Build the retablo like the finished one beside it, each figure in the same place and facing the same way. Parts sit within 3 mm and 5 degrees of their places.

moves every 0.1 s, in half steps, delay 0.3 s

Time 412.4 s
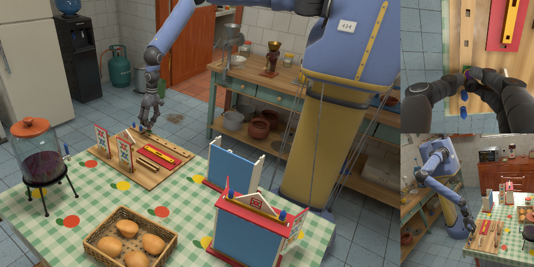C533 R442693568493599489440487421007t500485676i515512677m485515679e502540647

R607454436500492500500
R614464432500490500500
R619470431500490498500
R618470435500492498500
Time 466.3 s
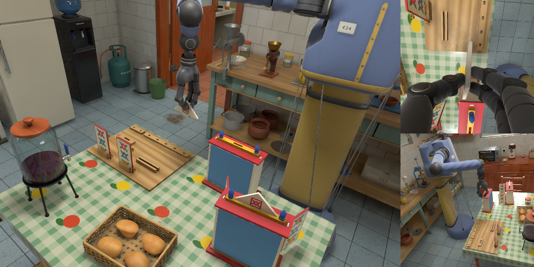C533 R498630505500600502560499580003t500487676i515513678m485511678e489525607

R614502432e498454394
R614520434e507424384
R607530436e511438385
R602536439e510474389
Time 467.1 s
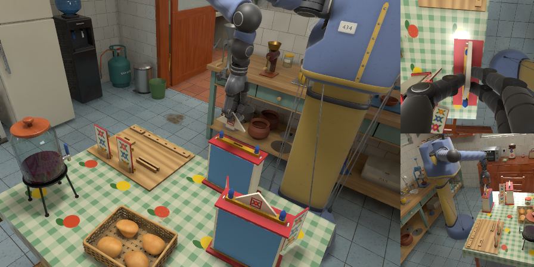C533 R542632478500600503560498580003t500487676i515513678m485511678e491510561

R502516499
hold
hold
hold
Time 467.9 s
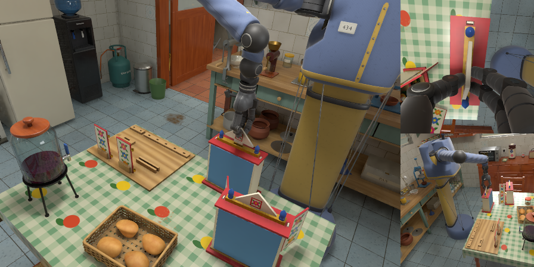C533 R547643475500600502560498580003t500487676i515513678m485511678e491514555

hold
R507498498498500500500
hold
hold
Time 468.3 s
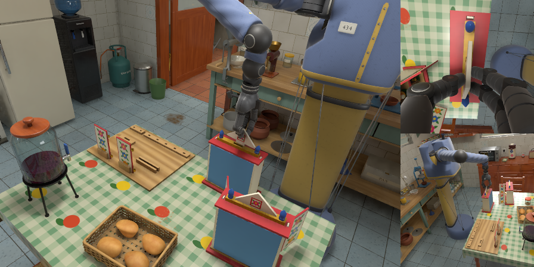C533 R549643473500600502560498580003t500487676i515513678m485511678e492514553

hold
R504498501501498496500
R500500502503496495500
R497500503504494493500
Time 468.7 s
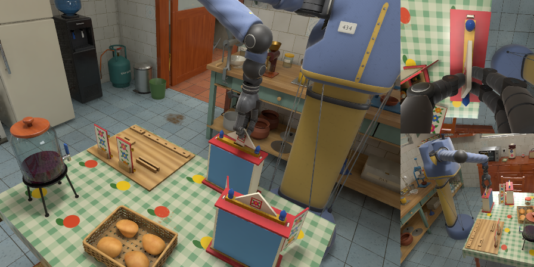C533 R549643473500600502561498580003t500487676i515513678m485511678e492514553

R497500505504494493500i500489495m500489496
R494502507504494493500
R494502507504494493500
R497504505
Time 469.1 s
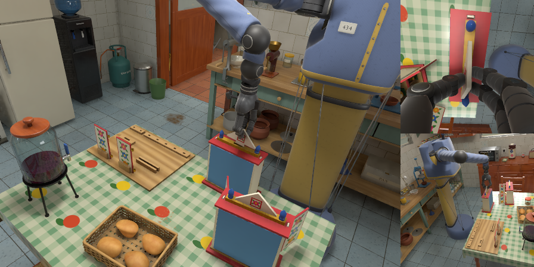C533 R548643473503600504559495581003t500487676i515513678m485511678e492515554

R500504502500498498500
R502506500
R504506501
R504496501
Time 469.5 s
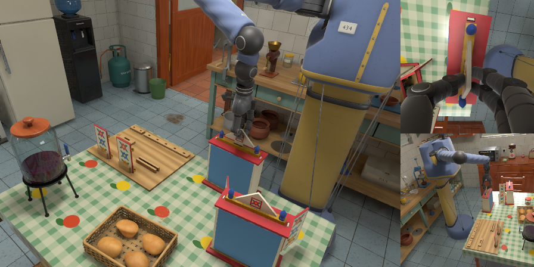C533 R547645474508599506555490583003t500487676i515513678m485512679e491516556

hold
hold
hold
hold
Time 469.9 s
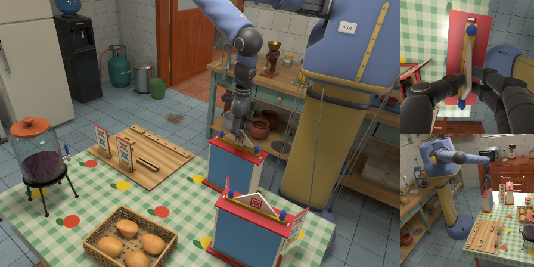C533 R547645475508599506555490583003t500487676i515513677m485512679e491517556

hold
hold
hold
R504494501t500513495m500487495
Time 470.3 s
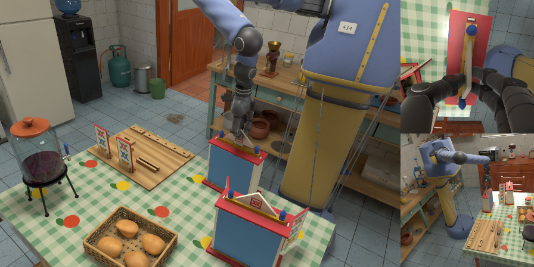C533 R547645475508599507555490583003t500487676i515513677m485512679e491517556

R504494501501502502500
R502498500501504502500
R502502500500504502500
R503506503
R503508503
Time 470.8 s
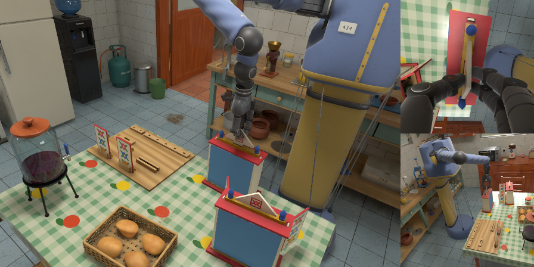C533 R547645475508599507555490583003t500487676i515513677m485512679e491516555

R502496500
hold
R504498499
hold
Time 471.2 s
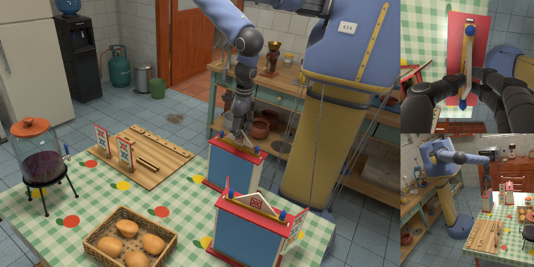C533 R547646475507600506557491582003t500487676i515513678m485511679e491517556

hold
hold
R504496501
R504494501
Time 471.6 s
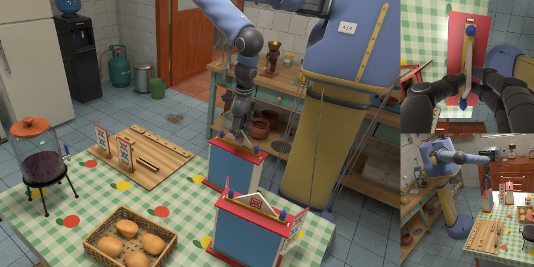C533 R547645475507600507557490582003t500487676i515513677m485512679e491517555

R504492501498500500500
R501494502496500501500
R501498504
R503504503498498501500
R504508501
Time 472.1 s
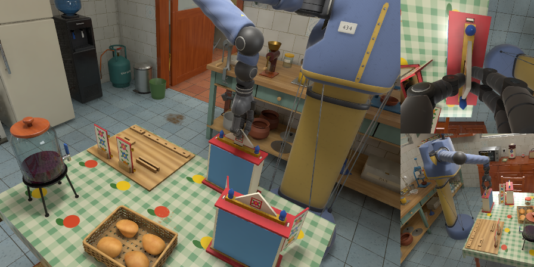C533 R547645475507600506557491582003t500487676i515513677m485512679e491517556

R504508501
R504508501
R504508501
R502506500
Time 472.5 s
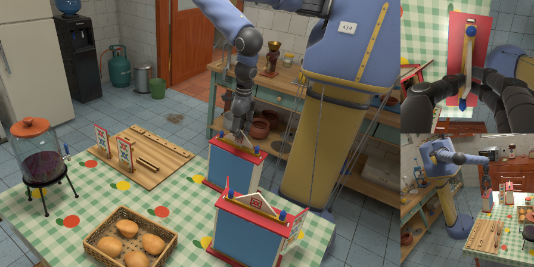C533 R546646475507600504556493582003t500487676i515513677m485512679e490517557

hold
R504498501
hold
hold
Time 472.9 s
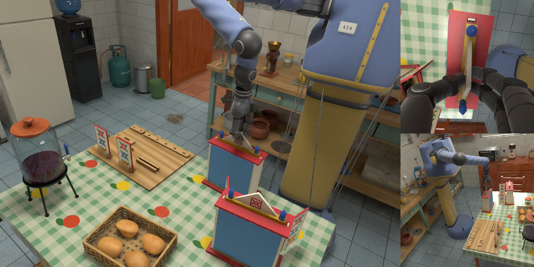C533 R546648475507600504556493582003t500487676i515513677m485512679e490519557

Rt500509496i500492497m500491496
Rt500503499i500498499m500497499
Rt500499500i500501500m500501500
Rt500498500i500502500m500502500
Rt500497500i500503500m500503500
hold
Rt500498500
Ri500499500m500503499
R502494500t500495500i500503500m500505499
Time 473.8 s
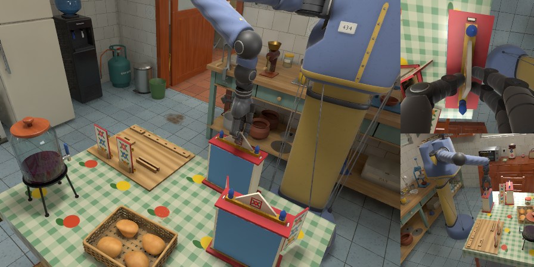C533 R546648475507600504556493582008t500485677i515515678m485514679e490519557

R502484500
R504470501
R502446500
R491434504t500498500i500502500m500502500e499470529
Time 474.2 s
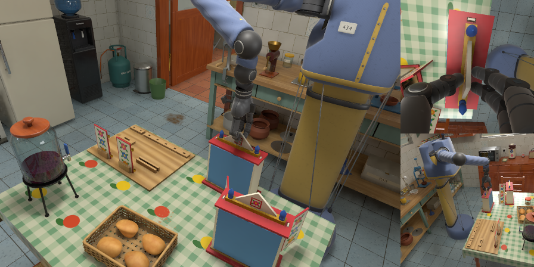C533 R546648475507600504556493582014t500481677i515517678m485518678e490518557

R454454511e497476545
R417486518500502500500e492498562
R391508524e491514568
R382518526501502502500e493514558
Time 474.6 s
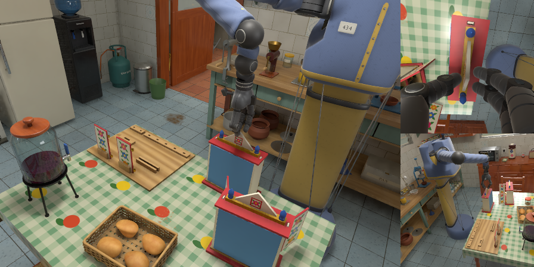C533 R544637476507600504556493583020t500478677i515520678m485521678e490513563

R382522526e495514552
R382520526e496516548
R384518526499500504500e496518538
R384520526e497516534
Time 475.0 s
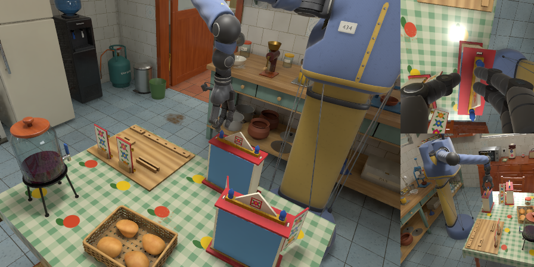C533 R524639479507600504557493582022t500477677i515521678m485521678e489514573

R382520526501502504500e498514524
R382522526501502504500e498516514
R382520526e498514508
R382520526e498516500
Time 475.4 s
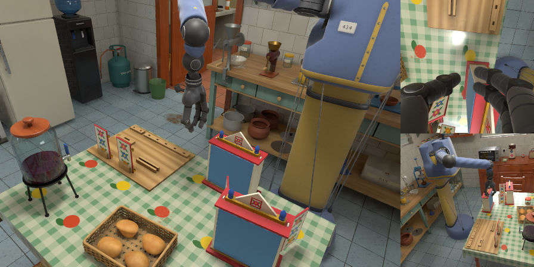C533 R498644484507600504557493582022t500477677i515521678m485521678e488517582

R380520525499500504500e498514491
R382520526499502506500e498516483
R382520526e498518475
R382520526e499516465
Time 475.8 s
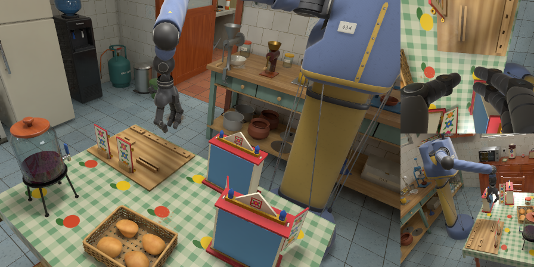C533 R472649489506600504558493581022t500477677i515521678m485521678e487520585

R382518526501500504500e499522456
R389520523e499530448
R409532518e497546454
R437540513e498552458
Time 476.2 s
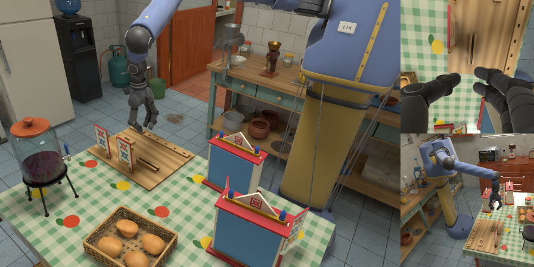C533 R443654495505600504559494581022t500477677i515521678m485522678e487523579

R469540509e500548469
R492528500e499536479
R504512499499500504500e501524488
hold
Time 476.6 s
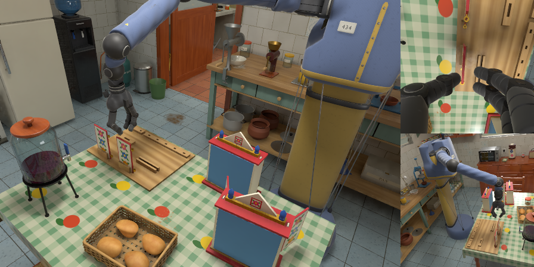C533 R425662498505600504559494580022t500477677i515521678m485521678e487531573

hold
hold
hold
R502498500
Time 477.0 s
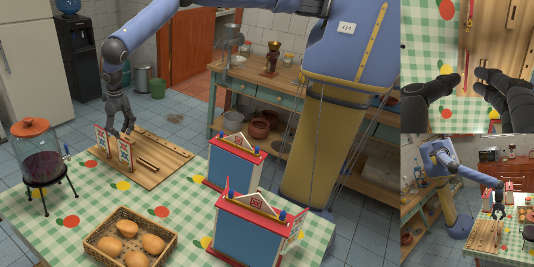C533 R424665498504600504559495580022t500477677i515521678m485521678e487532573

R504508501
R504520499
R504536499
R504546499500502500500t500504500i500497500m500496500
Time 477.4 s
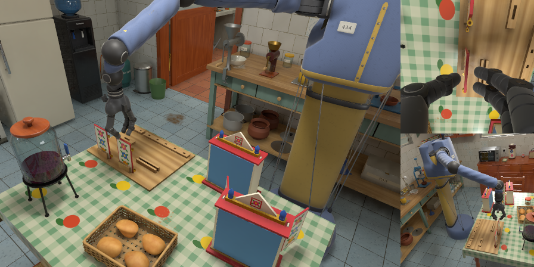C533 R425666498503600503559495580022t500477677i515521678m485521678e487533573

R504540501t500506498i500497499m500495498
R504524501500500500500t500503500i500498500m500497500
R503508503t500506498i500496499m500495499
Rt500512495i500490497m500490497
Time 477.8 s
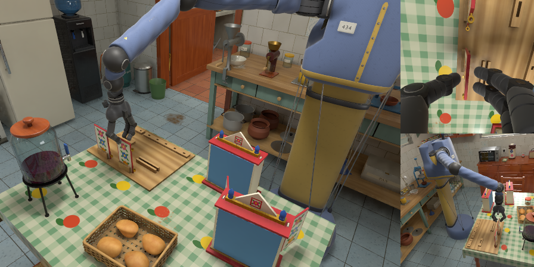C533 R425673498504600504560495580021t500478677i515521678m485521678e487537570

R504496501t500501500i500499500m500499500
Rt500505499i500496499m500496499
Rt500510496i500492497m500491497
Rt500519491i500485494m500485494
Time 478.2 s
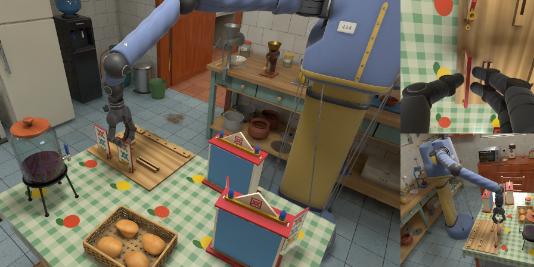C533 R425677498504600504560495580004t500487674i515514676m485513676e488539569

Rm500486494
Rt500517492i500486495m500486494
hold
hold
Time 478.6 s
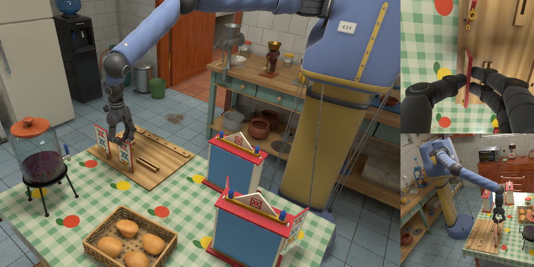C533 R425677498504600504560495580001t500489674i515512676m485512676e488539569

R504484501t500517492m500485494
R504474501
R504464501
R504458501
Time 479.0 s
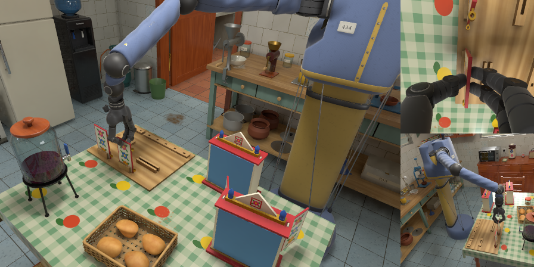C533 R425677498504600504560495580000t500489674i515512676m485512676e488539569

R504454501
R508456502500502500500
R533456508500510500500
R565464519500518500500
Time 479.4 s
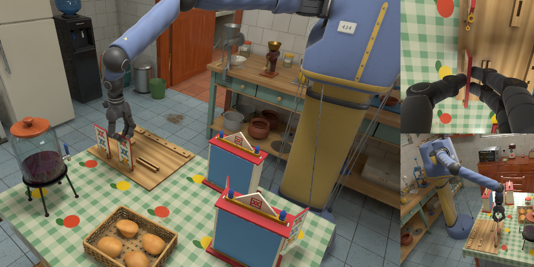C533 R425670498504600504560495580000t500489674i515512676m485512677e487535572

R598478529500528500500e499492576
R622490533500534498500e500498582
R634496534499538498500e505504584
R634498534499538498500
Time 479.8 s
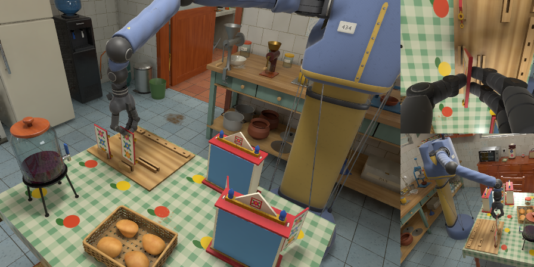C533 R431663500503600503565495576000t500489674i515512676m485511677e487532581

R634500534500538498500
R632500532500538498500
R634500534499540496500
R633500536499540496500
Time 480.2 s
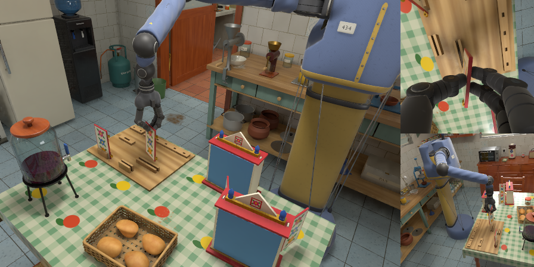C533 R457662507503600502582496557000t500489674i515512676m485512677e488532600

R633500536499538496500e510508550
R632498534499538498500e508504541
R634498534500538498500
R634500534501540496500
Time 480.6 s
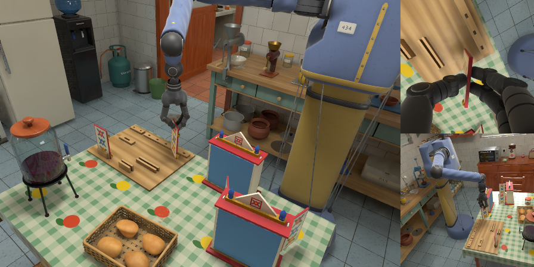C533 R484663515504600501595496531000t500489674i515512676m485512677e490535614

R634500526499540496500
R634498518499540496500
R637498506501542496500e490504473
R636498493500542498500e485504445
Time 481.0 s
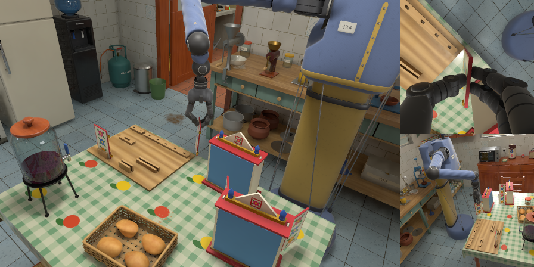C533 R511663523504600500600496503000t500489674i515512676m485512677e492536622

R632498476500542498500e481506415
R629500465500542498500i500485494e478512393
R621500453499542496500e483512372
R611500446499538496500e491508364
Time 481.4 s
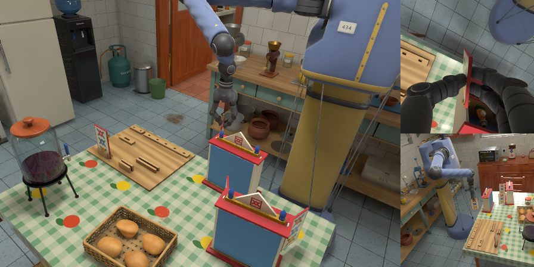C533 R542663524503600498595496470000t500489674i515512676m485512677e489537609

R598498438500536498500
R592494433500534498500
R588502432500534498500
R587498427498534500500e525510354
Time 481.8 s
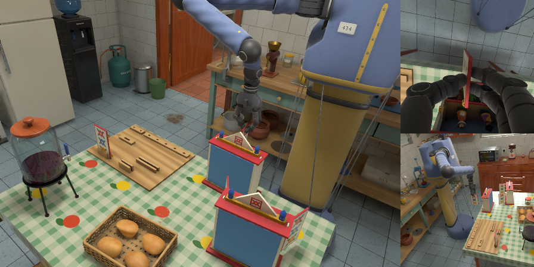C533 R564664516503600497584496446000t500489674i515512677m485512677e487539586

R585498425498534500500e535506354
R585500418500534498500e542508360
R579502417500534498500e544512377
R532508424498526500500e526508437
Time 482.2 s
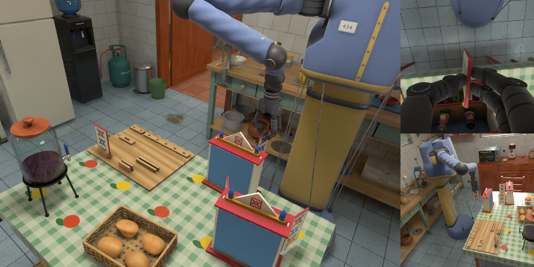C533 R585664499502600496566495425000t500489674i515512677m485512677e493542542

R482512433498516500500
R458512456
R464508478
R482502491
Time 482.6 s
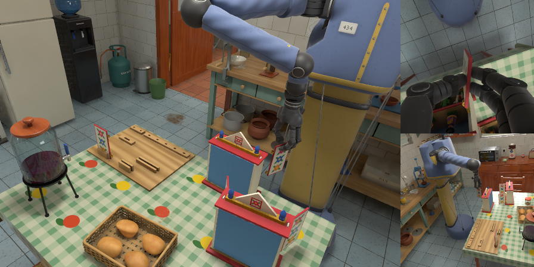C533 R596666482501600496549496413000t500489674i515512677m485512677e500543525

hold
hold
hold
hold
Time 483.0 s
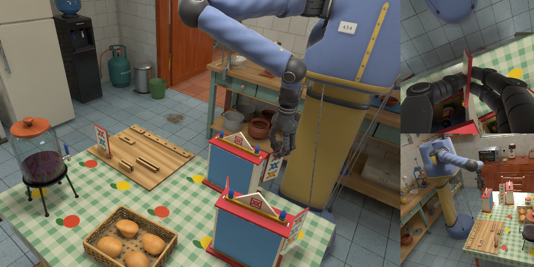C533 R590668477502600496547495412000t500489674i515512677m485512677e499544528

hold
R501498504
R501498504
hold
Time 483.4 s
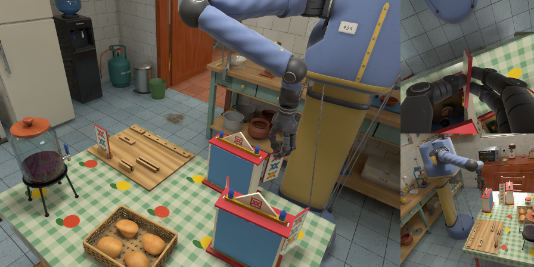C533 R590667477502600495547495412000t500489674i515512677m485512677e499544528

hold
hold
R502498500
R499500498
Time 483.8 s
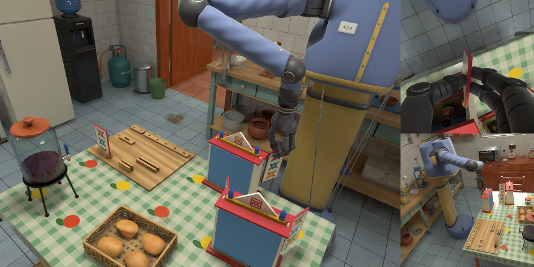C533 R589668477502600495547495412000t500489674i515512677m485512677e499544529

R495500495499500498500
R493500494
R493500496499500498500
R495502497
R499504498
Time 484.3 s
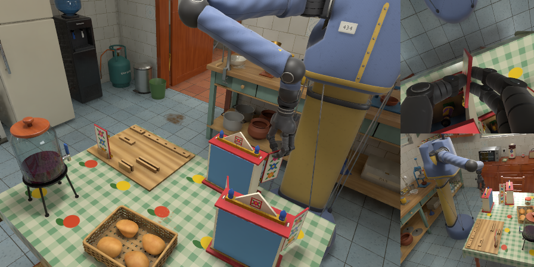C533 R588668476503600495547494412000t500489674i515512677m485512677e498544531

R500508498498500500500
R502510500
R501510502
R504508501
